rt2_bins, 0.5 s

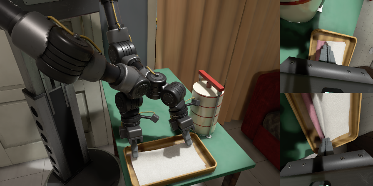R 453 -17 40, 24 -18 -95, 77 -56 30, 2. L 580 156 39, 39 1 -92, 74 -59 31, 2. Base. Camera 778 -388 625, -52 66 -54, 79 62 -1

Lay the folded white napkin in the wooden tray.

0 126 129 128 128 126 128 213 127 129 128 128 128 128 213 128 128 128
